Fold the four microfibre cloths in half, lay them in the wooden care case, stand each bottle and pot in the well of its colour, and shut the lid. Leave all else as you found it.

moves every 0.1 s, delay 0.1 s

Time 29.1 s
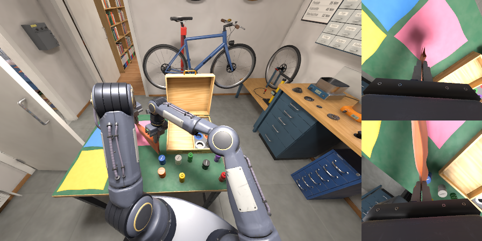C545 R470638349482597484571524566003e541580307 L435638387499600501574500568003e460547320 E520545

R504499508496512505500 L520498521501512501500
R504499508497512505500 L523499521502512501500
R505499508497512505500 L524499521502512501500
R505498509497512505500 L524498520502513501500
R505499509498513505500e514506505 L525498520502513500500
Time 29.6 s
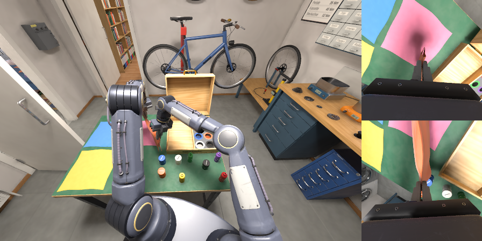C545 R472638354470594483582534546003e546582309 L446637400498600503587500549003e464553326 E520545

R505499509498513505500e515504503 L526499518502513500500
R506499508498512505500e514502502 L527499517502512501500
R506499508499512504500e513500501 L527499516502512501500
R507499509499514504500e514500502 L530499516502514500500
R507499510499515504500 L532499516503515500500
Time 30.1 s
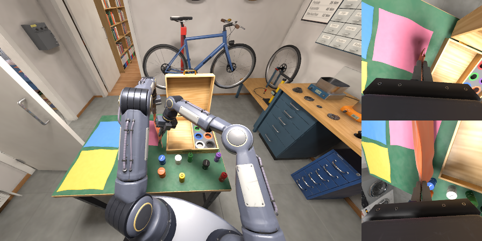C545 R474638360459590489587543524003e554582310 L461637410498600507596500527003e469558330 E520545

R509500511500515503500 L534499515504515501500
R512501509500513502500 L534500512503513501500
R514502506500510502500 L532501509503510500500
R516504503 L526504505
R517507501 L520507501
